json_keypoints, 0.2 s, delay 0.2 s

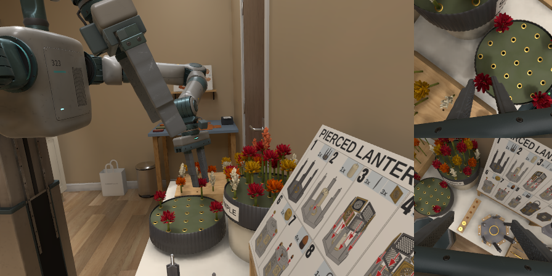R 515 -391 417, 34 16 -93, 43 -90 0, 128. L 518 31 132, 16 -13 -98, -65 -76 0, 38. Base. Camera 613 -779 475, -8 97 -23, 100 7 -5
{"right": {"points": [473.7, -410.3, 528.3, 482.7, -324.0, 417.2, 546.8, -457.4, 417.3]}, "left": {"points": [498.6, 47.1, 249.2, 498.8, 9.6, 131.6, 536.3, 53.4, 131.9]}, "base": [0.0, 0.0, 0.000]}

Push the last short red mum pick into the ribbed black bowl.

{"left": {"points": [498.7, 47.5, 228.5, 501.0, 12.0, 111.0, 534.7, 51.3, 111.2]}, "base": [0.1, 0.1, 0.000]}
